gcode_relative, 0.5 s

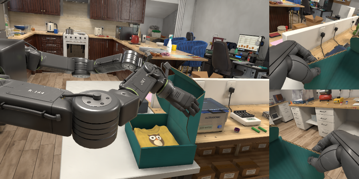R 706 -147 1039, 70 32 -64, 42 -91 0, 0, tips 14 37 102, 16 47 105, 4 48 104, -10 50 101, -23 46 92. L 719 167 1038, 67 -37 -64, -49 -87 0, 0, tips 14 -37 102, 17 -47 104, 4 -48 104, -11 -49 101, -23 -46 92. Base. Camera 310 -720 1302, 28 91 -31, 96 -27 9

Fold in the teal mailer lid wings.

T1 G91 G1 X-2.7 Y13.1 Z0.1 A0.0 B0.1 C-3.5 S0.0
T1 M100 (index) -0.2 -1.3 -0.6
T2 G91 G1 X-3.6 Y-14.2 Z-0.9 A0.1 B0.0 C3.2 S0.0
